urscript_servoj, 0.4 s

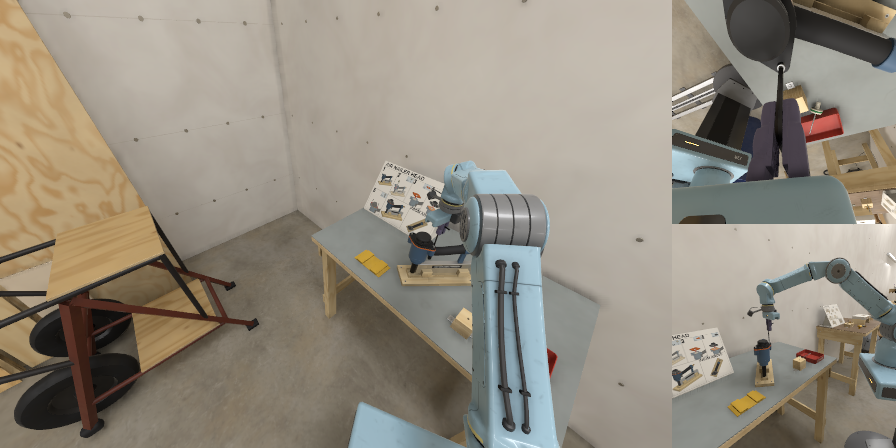R joints -14 45 -13 66 -15 84 108, 680 77 1093, -1 -1 -100, 75 -66 0, 4. Torso joints 584. Camera 20 214 1583, 73 27 -63, 34 -94 0
servoj([-0.2407, 0.7785, -0.2280, 1.1529, -0.2606, 1.4699, 1.8850])
rq_move(240)
set_torso([0.584])

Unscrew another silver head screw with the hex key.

servoj([-0.3203, 0.7844, -0.3764, 1.1769, -0.1487, 1.4607, 2.3745])
rq_move(255)
